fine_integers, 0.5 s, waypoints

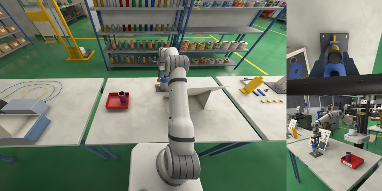R 761 -10 1038, 0 0 -100, 99 12 0, 36. Base. Head 0 49. Camera 2 150 1604, 66 0 -75, 0 -100 0
76124,-989,103753,-20825,-23505,-73,3610,0,0,0,-17,8485

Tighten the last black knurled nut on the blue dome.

76220,-952,103786,-5399,-30918,-66,3610,-7,6,-6,-21,8479
